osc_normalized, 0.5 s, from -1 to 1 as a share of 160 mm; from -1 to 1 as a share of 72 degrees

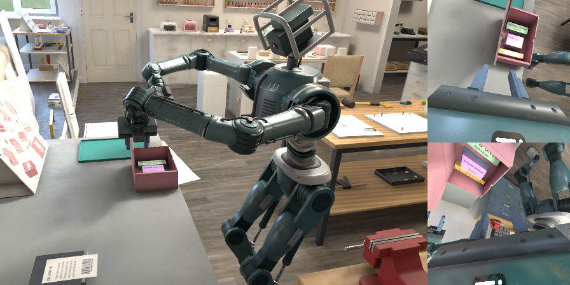R 451 -161 202, -24 66 -72, -68 -64 -35, 45. L 598 125 215, -1 -53 -85, -100 0 2, 44. Base. Camera 677 1204 688, -27 -88 -39, -96 27 5

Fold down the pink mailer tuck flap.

[0.089, -0.245, 0.125, 0.257, 0.265, -0.231, 0.18, 0.003, 0.001, 0.001, 0.000, 0.000, 0.000, 0.20, 0.000, 0.000, 0.000]
